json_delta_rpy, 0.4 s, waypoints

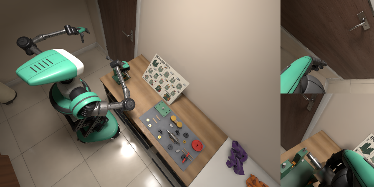R 472 -3 183, 0 4 -100, 98 20 0, 36, tips 15 21 124, 21 74 125, 4 71 126, -12 68 122, -28 70 109. L 385 485 258, 18 11 -98, -85 -48 -21, 96, tips 15 12 123, 21 -106 124, 4 -106 125, -13 -107 122, -28 -104 102. Base. Camera 42 -647 1187, 35 31 -88, 76 -64 7

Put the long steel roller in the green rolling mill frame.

{"right": {"position": {"x": 1.0, "y": 54.0, "z": -14.0}, "rotation": {"roll": 0.4, "pitch": -0.4, "yaw": -0.1}, "grip": 0.23, "thumb": {"thumb_x": 1.1, "thumb_y": 29.3, "thumb_z": -8.7}, "index": {"index_x": -0.3, "index_y": -16.2, "index_z": -3.9}, "middle": {"middle_x": 1.0, "middle_y": -8.6, "middle_z": -3.3}, "ring": {"ring_x": 0.6, "ring_y": -5.8, "ring_z": -1.8}, "little": {"little_x": 0.1, "little_y": 0.6, "little_z": 0.0}}, "left": {"position": {"x": -1.1, "y": -0.1, "z": 0.2}, "rotation": {"roll": -0.1, "pitch": -0.1, "yaw": 0.0}}, "base": {"forward": -0.1, "left": -0.1, "turn_left": 0.0}}
